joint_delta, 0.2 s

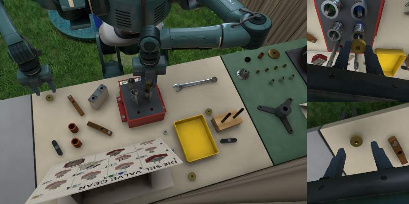R joints 82 128 -109 143 -111 62 -161, 186 -421 59, 16 0 -99, 1 100 0, 52. L joints 100 12 -94 120 -92 85 -83, 321 -22 169, 17 -3 -99, 18 98 0, 29. Torso joints 394. Base. Camera 711 -156 881, -40 16 -90, 28 96 5

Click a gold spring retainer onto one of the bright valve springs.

R500501501500501501499500 L499498492499495494502489
